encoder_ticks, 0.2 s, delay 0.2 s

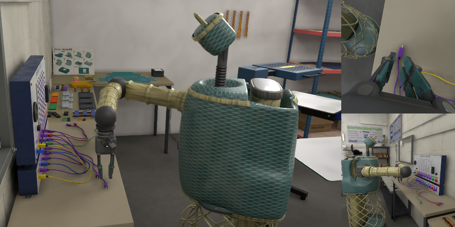R joints 93 16 91 122 -87 -82 -6, 468 172 47, -4 13 -99, 92 38 1, 24. Torso joints 544. Base. Camera 46 1353 694, 14 -95 -30, -99 -16 5
3106,2228,3078,3440,1063,1117,1980,24,544,0,0,2048

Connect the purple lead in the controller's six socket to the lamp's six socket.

3105,2230,3076,3440,1061,1120,1981,24,544,0,0,2048
